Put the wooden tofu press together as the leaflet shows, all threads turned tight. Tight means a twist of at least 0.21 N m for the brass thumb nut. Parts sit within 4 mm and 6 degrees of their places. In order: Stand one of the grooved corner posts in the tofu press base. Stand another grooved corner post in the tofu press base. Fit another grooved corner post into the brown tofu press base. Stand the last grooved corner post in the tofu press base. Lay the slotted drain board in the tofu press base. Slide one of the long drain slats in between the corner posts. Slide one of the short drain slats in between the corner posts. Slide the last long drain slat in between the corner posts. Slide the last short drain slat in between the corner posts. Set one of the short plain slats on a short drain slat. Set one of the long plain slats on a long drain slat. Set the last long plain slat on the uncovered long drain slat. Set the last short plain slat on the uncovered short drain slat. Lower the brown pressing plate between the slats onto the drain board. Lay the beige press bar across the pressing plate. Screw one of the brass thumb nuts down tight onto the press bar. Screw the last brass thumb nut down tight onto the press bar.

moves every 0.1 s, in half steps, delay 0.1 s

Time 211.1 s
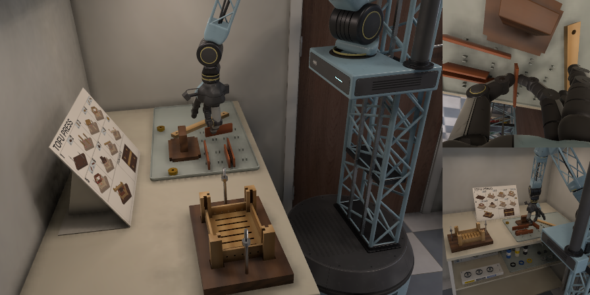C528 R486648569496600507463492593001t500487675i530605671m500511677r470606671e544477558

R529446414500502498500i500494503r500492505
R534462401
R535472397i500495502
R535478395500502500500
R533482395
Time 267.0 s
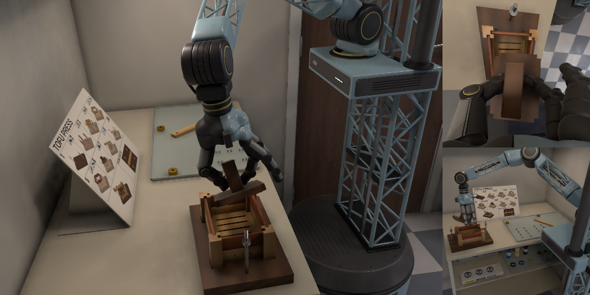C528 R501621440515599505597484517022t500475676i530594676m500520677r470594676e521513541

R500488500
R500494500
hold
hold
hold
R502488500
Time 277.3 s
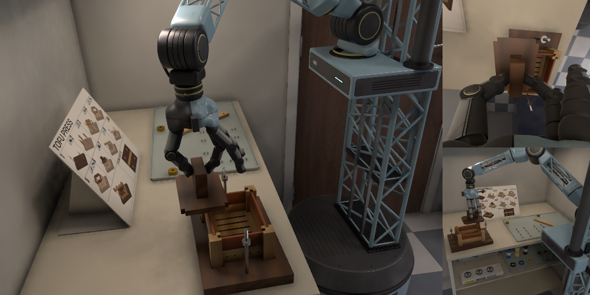C528 R486620446504600501598496518021t500477675i530608670m500521678r470595676e520509547

R575514475
R550516488500502500500
R528512494
R511508498
hold
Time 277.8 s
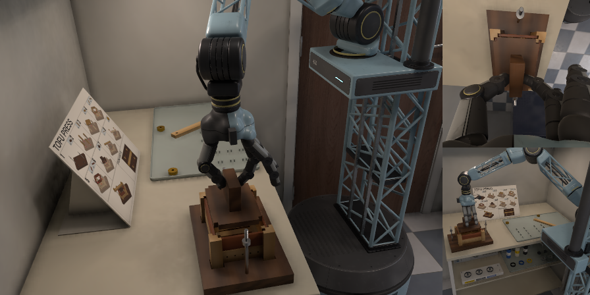C528 R501624441503600501599497517021t500477675i530608670m500521678r470595676e523508543

R500500502
hold
hold
hold
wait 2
R500502500
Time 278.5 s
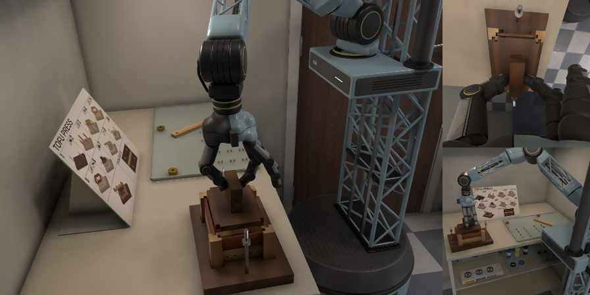C528 R501624441503600501598497517021t500477675i530608670m500521678r470595676e523508543

R502504500
R502506502
R502504502500500498500
hold
R500500500
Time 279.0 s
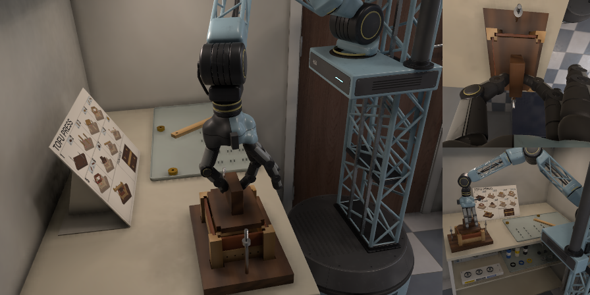C528 R501626441504600501598496517021t500477675i530608670m500521678r470595676e522509543

hold
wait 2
R500500502
R499502504
R499506504
R500508502
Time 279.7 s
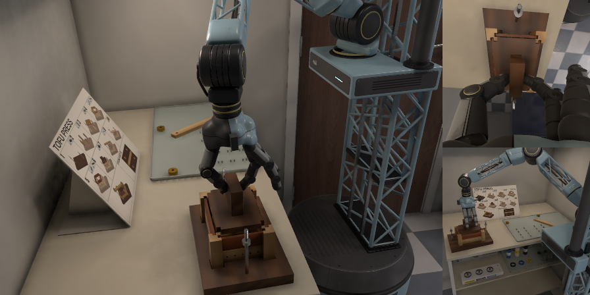C528 R501627442504600501598496517021t500477675i530608670m500521678r470595676e522509543

R500508500
R500506500
R500506500
R500504500
hold
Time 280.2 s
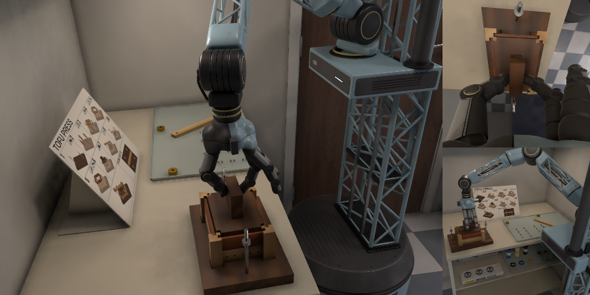C528 R501629442504600501598496517021t500477675i530608670m500521678r470595676e522510543

hold
R500498502
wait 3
R500508500
R500518500
R500526500
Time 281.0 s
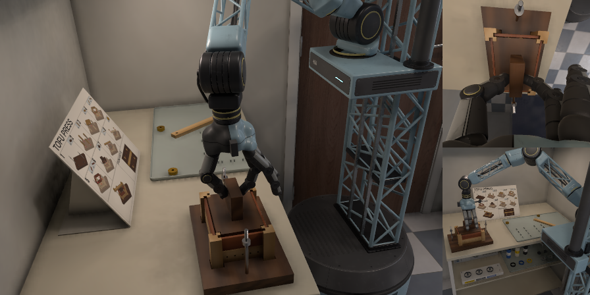C528 R501632441504600501598496517021t500477675i530608670m500521678r470595676e521512542

R500528500
R502530500
R502530500
R500530500
R500526502
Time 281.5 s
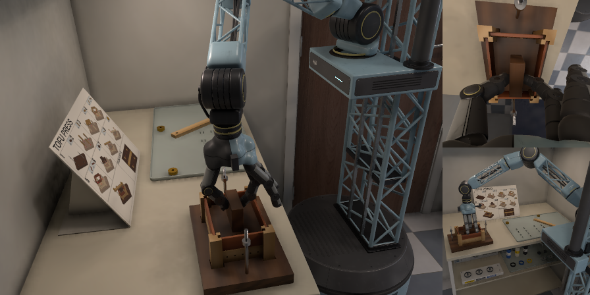C528 R501640441504600501598496517021t500477675i530608670m500521678r470595676e520516540

R500518500
R502512500
R500506500
R500502502
hold
hold
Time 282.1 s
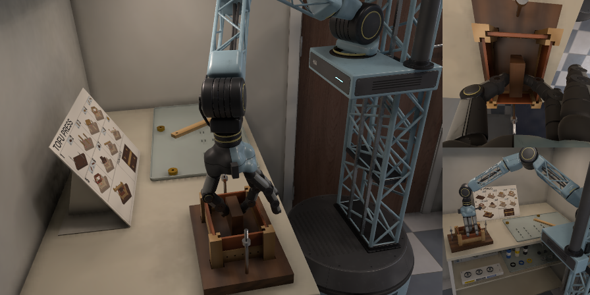C528 R501643442504600501598496517021t500477675i530608670m500521678r470595676e519517539

hold
Rt500512496m500481493
Rt500499500m500499500
Rm500501500
hold
Rt500499500
Ri500501499m500501500r500502499
Rt500495500i500503498m500505500r500506498
Rt500490500i500510493m500510499r500517491
Ri500510492m500508499r500520489
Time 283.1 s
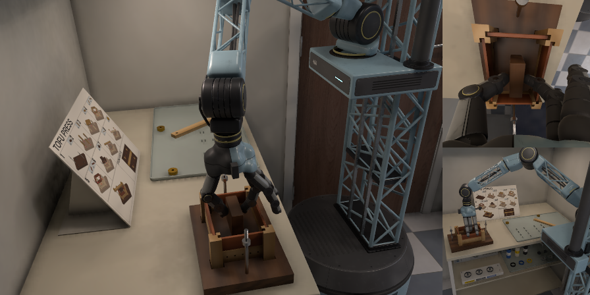C528 R501643442504600501598496517030t500472675i530610669m500526678r470598674e519517539

Rt500495500i500507495m500504500r500519488
R500496500i500505496r500514490
R500488500i500505496r500509493
R499474504i500506495r500505495
R496458520500504500500i500506495r500503497
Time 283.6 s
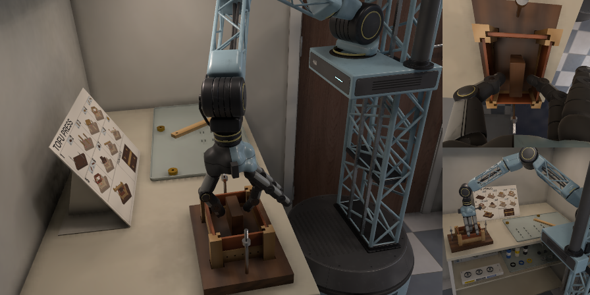C528 R501642442504600501598496517043t500466676i530619662m500532678r470623659e520516540

R492446539500506500500r500502498
R487448571500510500500r500503497
R482458594500514500500i500502498
R479470606500518500500r500505496
R480480610502518500500e503448582
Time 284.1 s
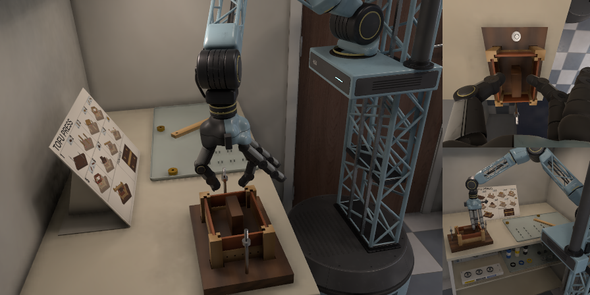C528 R497630458504600500600496508043t500466676i530623659m500532678r470620661e521501556

R482488613502516500500i500503497
R482494613500516500500i500503497r500501499
R484498613500518498500
R486502612502518498500
R486506612502518500500
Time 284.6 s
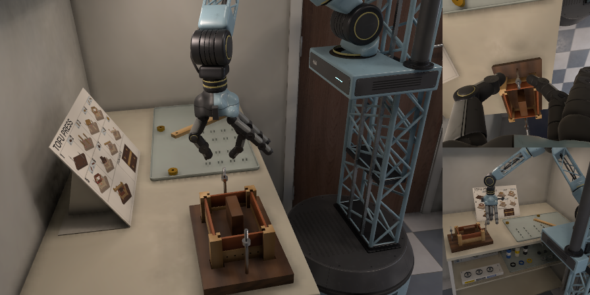C528 R493628488503600500600497492043t500466676i530622659m500532678r470625657e524489577

R486508612502518500500
R488512614500518500500
R488514612500518500500
R488514612502518500500
R488516612502518500500
